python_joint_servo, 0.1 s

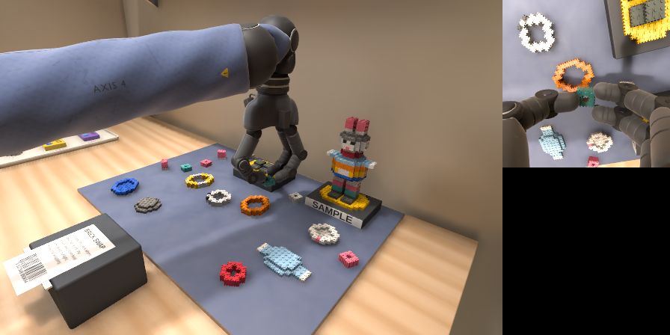R joints 24 0 12 79 -25 -104 31, 834 -310 77, -1 -1 -100, 95 -30 -1, 15, tips 0 -20 159, 15 18 160, -15 18 160. Torso joints 926. Base. Camera 417 -638 356, 67 60 -43, 68 -74 2
arm.servo_j([0.414, 0.000, 0.206, 1.376, -0.431, -1.812, 0.533])
arm.gripper.move(0.015)
arm.move_thumb(0.000, -0.020, 0.159)
arm.move_index(0.015, 0.018, 0.160)
arm.move_middle(-0.015, 0.018, 0.160)
torso.move(0.926)
base.move(0.000, 0.000, 0.000)

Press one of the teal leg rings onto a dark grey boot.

arm.servo_j([0.476, -0.008, 0.156, 1.277, -0.447, -1.768, 0.502])
arm.gripper.move(0.000)
arm.move_thumb(0.000, -0.012, 0.155)
arm.move_index(0.015, 0.012, 0.157)
arm.move_middle(-0.015, 0.012, 0.157)
